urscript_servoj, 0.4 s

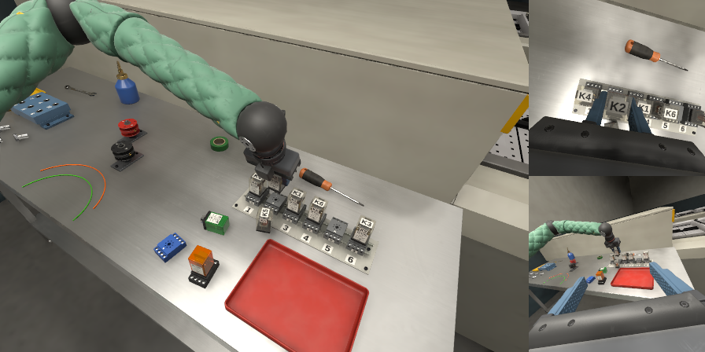R joints 28 31 5 136 -89 70 -8, 591 -185 266, 38 92 -9, 92 -39 -2, 110. L joints 123 52 -125 110 -98 80 100, 792 359 112, 29 29 -91, 71 -71 0, 34. Torso joints 534. Camera 630 -95 564, 20 70 -68, 97 -25 2
servoj([0.4961, 0.5429, 0.0818, 2.3823, -1.5545, 1.2265, -0.1465]) # right
rq_move(0) # right
servoj([2.1542, 0.9020, -2.1807, 1.9185, -1.7165, 1.3939, 1.7507]) # left
rq_move(175) # left
set_torso([0.534])

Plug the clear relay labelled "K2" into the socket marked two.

servoj([0.4951, 0.5432, 0.0831, 2.3835, -1.5544, 1.2265, -0.1463]) # right
servoj([2.1136, 0.9103, -2.1633, 1.9240, -1.7483, 1.3895, 1.7623]) # left
rq_move(255) # left
